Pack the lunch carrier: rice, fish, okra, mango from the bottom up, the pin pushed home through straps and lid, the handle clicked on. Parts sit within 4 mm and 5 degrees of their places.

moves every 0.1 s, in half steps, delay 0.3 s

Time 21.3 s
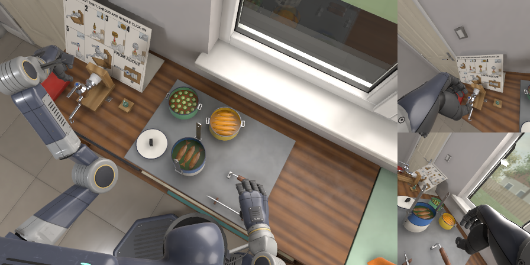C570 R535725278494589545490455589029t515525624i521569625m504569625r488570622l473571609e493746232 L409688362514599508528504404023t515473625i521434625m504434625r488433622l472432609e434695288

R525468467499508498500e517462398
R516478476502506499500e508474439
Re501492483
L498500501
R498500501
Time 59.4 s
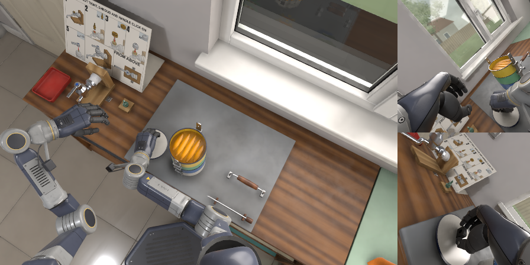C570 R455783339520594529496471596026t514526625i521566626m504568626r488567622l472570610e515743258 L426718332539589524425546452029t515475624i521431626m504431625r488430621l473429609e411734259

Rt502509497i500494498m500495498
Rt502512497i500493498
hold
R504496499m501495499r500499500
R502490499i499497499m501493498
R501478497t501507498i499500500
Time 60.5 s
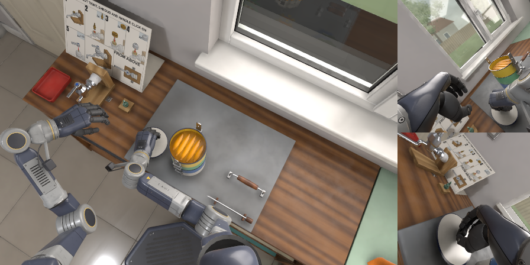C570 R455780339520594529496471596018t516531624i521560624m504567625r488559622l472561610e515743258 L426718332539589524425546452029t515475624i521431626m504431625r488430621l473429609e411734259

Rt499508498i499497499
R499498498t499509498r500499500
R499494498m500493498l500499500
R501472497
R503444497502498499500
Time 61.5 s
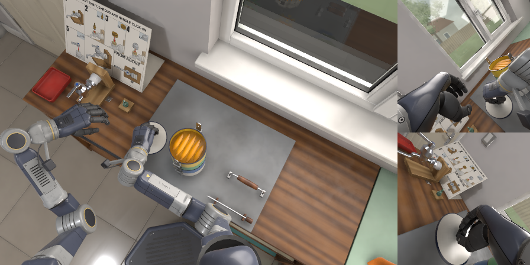C570 R455764339519593530495471595017t515531624i521558624m504567626r488558622l473560610e515742261 L426718332539589524425546452029t515475624i521431626m504431625r488430621l473429609e411734259

R527400487497478499500
R534406483498472501500
R542414481496468501500e525488526
R544430480496466499500
R545444482496464499500
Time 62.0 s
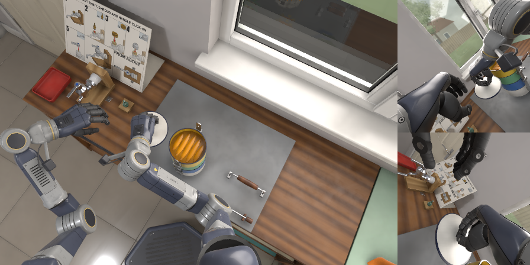C570 R460736337515594531482472594016t515531624i521558624m504566626r488557622l473560610e515739267 L426718332539589524425546452029t515475624i521431626m504431625r488430621l473429609e411734259

R545454482496464499500t498510497
R544460480496464499500
R542468481496466499500
R543472483496466499500
R543478483496464501500
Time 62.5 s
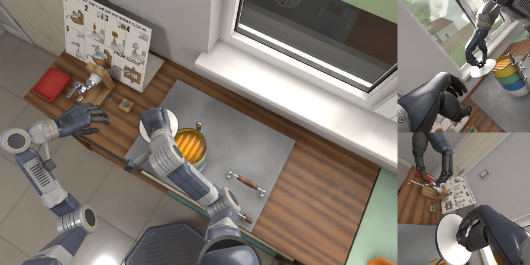C570 R471718332505595531452475584016t514531624i521557624m504567626r488557622l473560610e522737272 L426718332539589524425546452029t515475624i521431626m504431625r488430621l473429609e411734259

R542484481496464501500
R542490481496464499500
R542496481496464499500
R542506481494466500500
R541518483494466500500
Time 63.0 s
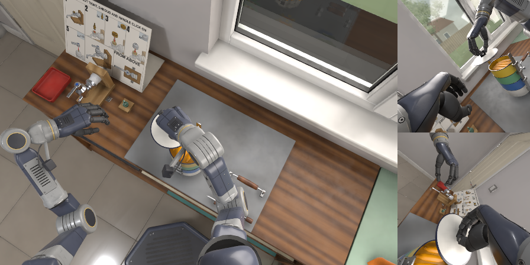C570 R483711327495596527426478564016t514531624i521557624m504567626r488557622l473560610e530735273 L426718332539589524425546452029t515475624i521431626m504431625r488430621l473429609e411734259

R533530485496472501500
R526536488498480501500
R514524491500488500500
hold
hold
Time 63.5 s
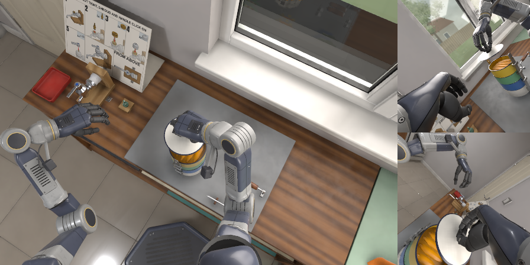C570 R493715323487597520410480539016t514531624i521557624m504567626r488557622l473560610e535736269 L426718332539589524425545452029t515475624i521431626m504431625r488430621l473429609e411734259

hold
hold
R498514492498504501500
R496530489496506501500
R497538490
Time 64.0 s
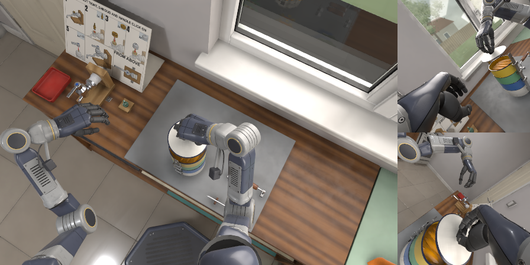C570 R495718322486597520408480534016t514531624i521557624m504567626r488557622l473560610e535737267 L426718332539589524425545452029t515475624i521431626m504431625r488430621l473429609e411734259

R499540496
R499540498
R499538498t498509497m500491496
R501530497
R501518497
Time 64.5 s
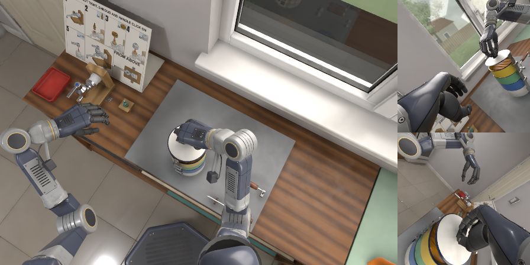C570 R495727321486597518409480537016t514531624i521557624m504567626r488557622l473560610e531742257 L426718332538589524425545452029t515475624i521431626m504431625r488430621l473429609e411734259

R499508498
hold
hold
hold
Rt500504499i501500500m500495499
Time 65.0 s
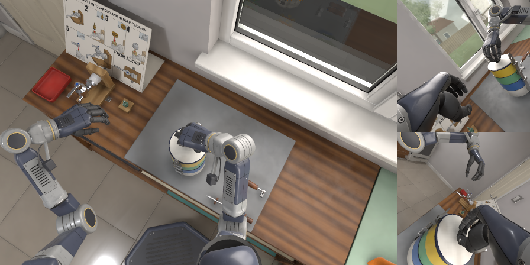C570 R495733321486597518409480536016t513531624i521557624m503567626r488557622l473560610e530744253 L426718332539589524425546452029t515475624i521431626m504431625r488430621l473429609e411734259

Rt500499500i500500501m500499500
Rt500499500i500502500m500502500r500502500l500502500
Rt500498500i499503500m500503500r500503500l500503500
Rt500497500i500505500m500504500r500505500l500505500
Rt500492500i500511501m500507500r500512500l500512500
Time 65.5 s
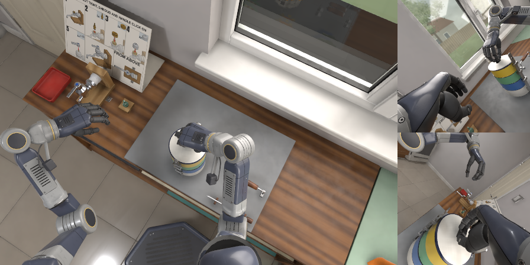C570 R495733321486597518409480536018t514529624i521557625m503567626r488557622l473560610e529744253 L426718332539589524425545452029t515475624i521431626m504431625r488430621l473429609e411734259

Rt501493500i500512501m501504499r500513500l500512500
Rm501501499l500509500
Rt501498500i500505500
hold
R502486493500502500500
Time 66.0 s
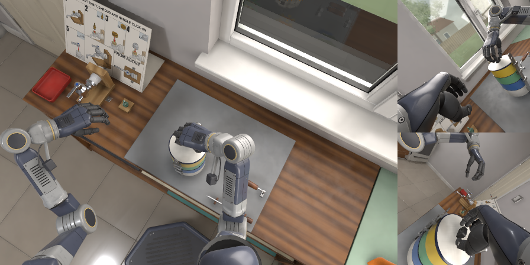C570 R495733321486597518409480536035t514522624i521570625m504574625r488571622l473573610e529744253 L426718332538589524425545452029t515475624i521431626m504431625r488430621l473429609e411734259

R507462489501506502500
R523456474503516503500t501502500r500496500l500496499
R548470447504530505500t501506500i500497500m500499500
R566496429504536505500t500503500m500497500l500499500
R569522426504534507500t500502500i500499500m500499500l500499500
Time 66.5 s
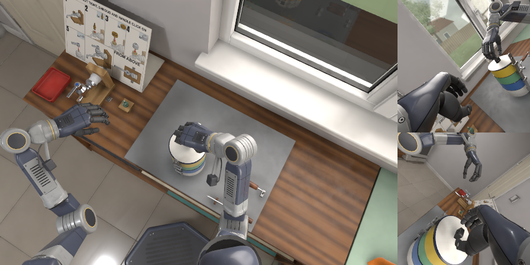C570 R496728319486597519411479540037t515521624i521573625m504573625r488573622l473575610e530743255 L426718332539589524425545452029t515475624i521431626m504431625r488430621l473429609e411734259

R566542429504530507500t500506499i500497500m500498500
R563554432502530506500t500501500i500499500m499500500l500499500
R562560437502532506500t500504500i500497500m500498500
R559566440502536506500t500497501i501500500m500498500
R554568439501542504500e378456439
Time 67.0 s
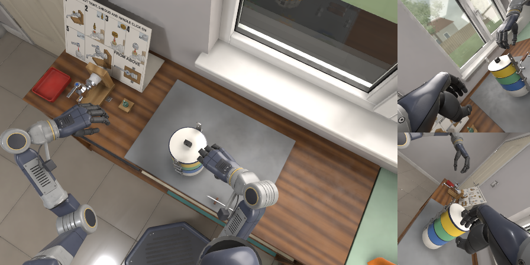C570 R515734300487595528431471566027t515528624i521569625m504571625r488569622l473571609e513747227 L426718332539589524425546452029t515475624i521431626m504431625r488430621l473429609e411734259

R552568440501548504500i500501500e380444458
R550564447501550504500e394442476
R545558450501550504500
R542554453501552504500
R541550456501552504500
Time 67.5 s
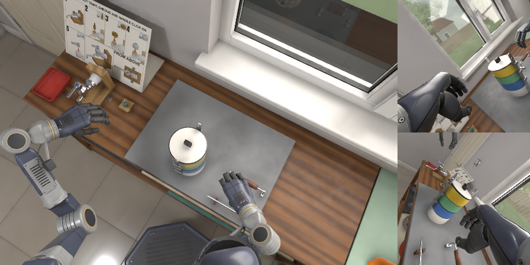C570 R530751284495594535465466587029t515525625i521569625m504569625r488569622l473571609e481735213 L426718332539589524425546452029t515475624i521431626m504431625r488430621l473429609e411734259

R538548459501552504500
R538548459501552504500e449460537
R538548459503550503500e458470547
R538548459503550503500e468476539
R534544462501546502500e478478515
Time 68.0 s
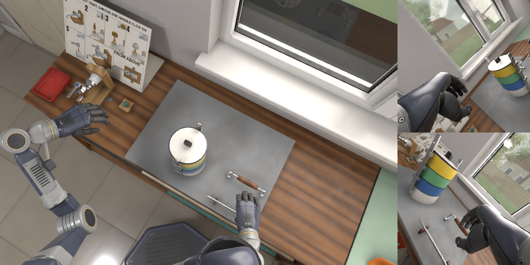C570 R540764274507593536507464593029t515525625i521569625m504569625r488569622l473571609e466724216 L426718332539589524425546452029t515475624i521431626m504431625r488430621l473429609e411734259

R529538466501538502500e487486506
R519528475501524502500e494494508
R509512489500510500500
hold
R502500499500500500500
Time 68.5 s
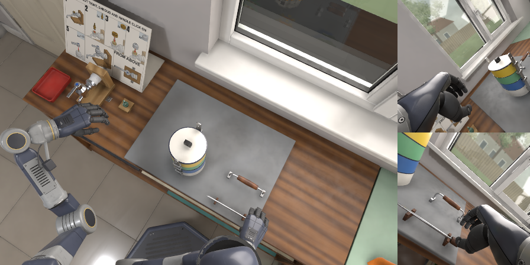C570 R549776264518593533545463581029t515525625i521569625m504569625r488569622l473571609e458718223 L426718332539589524425546452029t515475624i521431626m504431625r488430621l473429609e411734259

hold
hold
R501514497
R499528496
R499530496
R501526497
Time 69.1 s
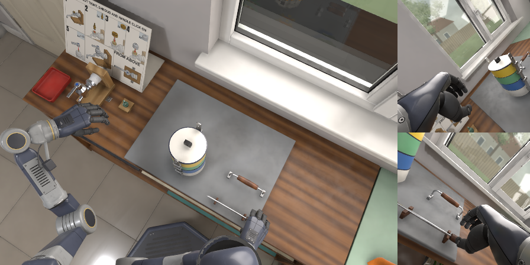C570 R550777264519593532547463580029t515525625i521569625m504569625r488569622l473571609e458718224 L426718332539589524425546452029t515475624i521431626m504431625r488430621l473429609e411734259

R502522499
R500518500
R499510498
hold
hold
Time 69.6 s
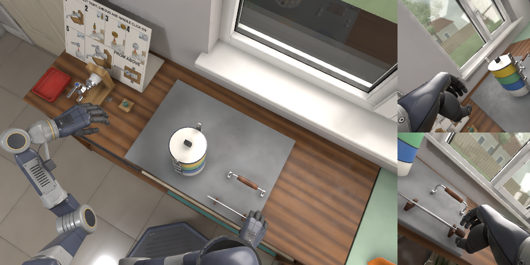C570 R550784263519593532547462580029t515525625i521569625m504569625r488569622l473571609e460720224 L426718332539589524425546452029t515475624i521431626m504431625r488430621l473429609e411734259

Rt500505500i500496500m500496500r500496500l500496500
Rt500506500r500495500l500495500
Rt500506500i500495500m500495500r500495500l500495500
Rt500505500i500495500m500495500r500495500l500495500
Rt500505500i500495500m500495500r500495500l500495500
Rt500503500i500495500m500495500r500495500l500495500
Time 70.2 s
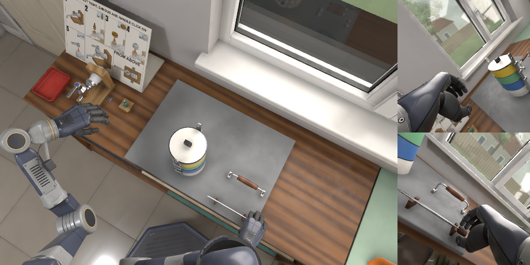C570 R550785263519593532547462580022t515529625i521566625m504566625r488566622l472568609e460720224 L426718332539589524425546452029t515475624i521431626m504431625r488430621l473429609e411734259

Rt500505498i500498499m500500499r500496500l500496500
Rt501513496i500495498m500498499
Rt502520493i500492497m500496498
Rt502520493i499490497
Ri499488496m501493497r500499500l500499500
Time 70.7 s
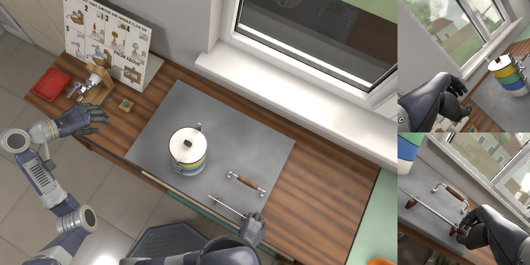C570 R550785263519593532547462580015t515532625i521562626m504562625r488558622l472560609e460720224 L426718332539589524425546452029t515475624i521431626m504431625r488430621l473429609e411734259

R502494499
R502488499
R501478497
R499470498
R499466498
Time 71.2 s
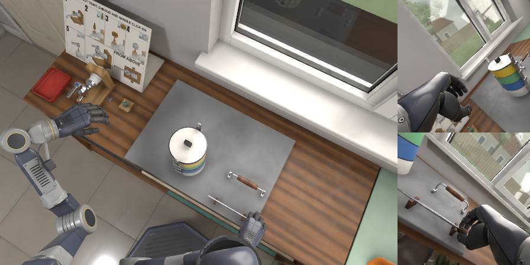C570 R550785263519593532547462580013t515535624i521562625m504563625r488557622l472559609e460720224 L426718332539589524425546452029t515475624i521431626m504431625r488430621l473429609e411734259

R501466497
R501480497
R499494498
Re499502509
hold
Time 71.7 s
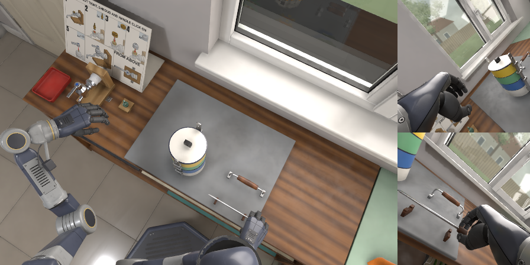C570 R550777263519593532547463580013t515535624i521562625m504562625r488557622l472558609e458718223 L426718332539589524425546452029t515475624i521431626m504431625r488430621l473429609e411734259

hold
R500480515500494500500
R497458530500488500500
R493438544501482502500
R490426555503478501500
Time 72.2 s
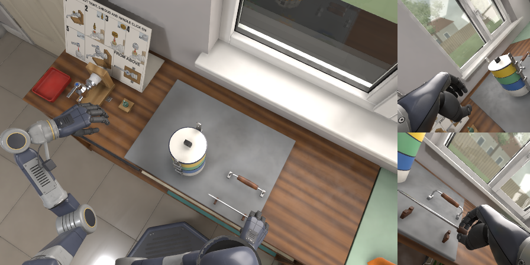C570 R550776264519593532547463580013t515535624i521562625m504562625r488557622l472558609e458718223 L426718332539589524425546452029t515475624i521431626m504431625r488430621l473429609e411734259

R490420562502476499500e526524483
R490418562500474500500e539540490
R492418561501474502500e558556492
R492418561501476502500e579568498
R490418562501476502500e601578508
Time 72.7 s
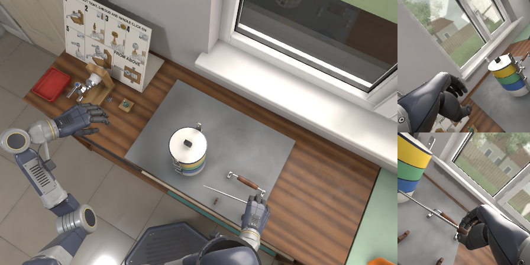C570 R548760277513593535532462587013t515535624i521562625m504562625r488557622l472558609e461721219 L426718332539589524425546452029t515475624i521431626m504431625r488430621l473429609e411734259

R490418562503474501500e627580523
R489422564503474501500e651572541
R488426569501472502500e668556556
R488438577501470502500e668534567
R486452584501466502500
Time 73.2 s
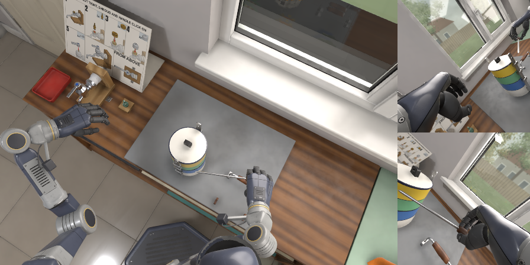C570 R544735296503593537508463592013t515535624i521562625m504562625r488557622l472558609e495743223 L426718332539589524425546452029t515475624i521431626m504431625r488430621l473429609e411734259

R485470586501466502500
R486480588503466501500
R484484589503464501500
R484486589503464501500
R486486588504466501500
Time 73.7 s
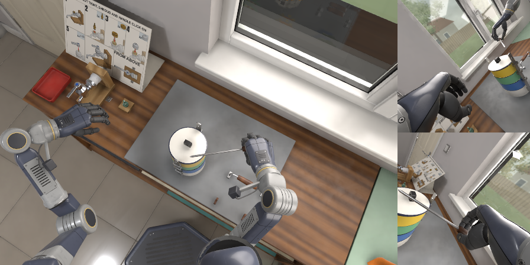C570 R540722319491593535480464591013t515535624i521562625m504562625r488557622l472558609e533745241 L426718332538589524425545452029t515475624i521431626m504431625r488430621l473429609e411734259

R486486588503466501500
R484486591503464501500
R484488591503464501500
R484490591503466503500
R484492591503466503500
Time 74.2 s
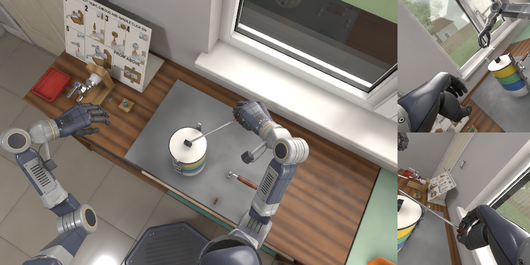C570 R536719344479593529451465580013t515535624i521562625m504562625r488557622l472558609e549734261 L426718332538589524425545452029t515475624i521431626m504431625r488430621l473429609e411734259

R486498588504466501500
R486508584504468501500
R487538571503474501500
R489566554503480501500
R494572533503488501500
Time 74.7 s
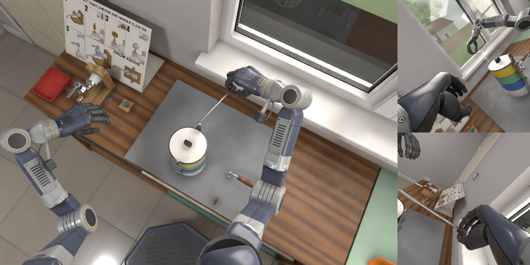C570 R532718366471593521429464561013t515535624i521562625m504562625r488557622l472558609e554720278 L426718332538589524425545452029t515475624i521431626m504431625r488430621l473429609e411734259

R497562518503494501500
R498536507
R500510500
hold
R499498496
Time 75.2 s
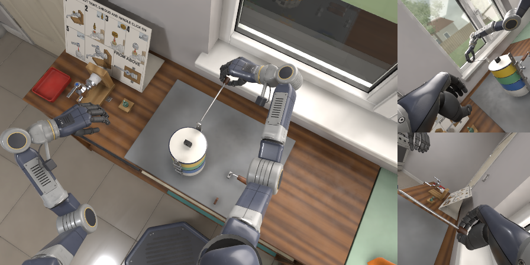C570 R529734380466593515420463547013t515535624i521562625m504562625r488557622l472558609e550710290 L426718332538589524425545452029t515475624i521431626m504431625r488430621l473429609e411734259

hold
hold
R497498497
R496496495
hold
hold
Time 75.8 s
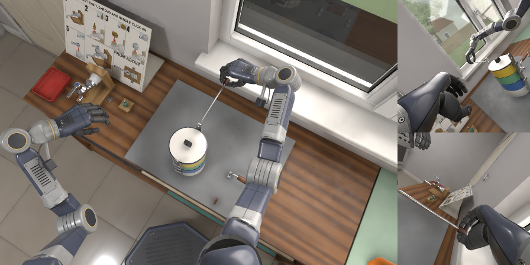C570 R529734380466593516420463547013t515535624i521562625m504562625r488557622l472558609e550710289 L426718332538589524425545452029t515475624i521431626m504431625r488430621l473429609e411734259

hold
R493500490
R491502484502498499500
R493502485t503518494m500493497
hold
hold
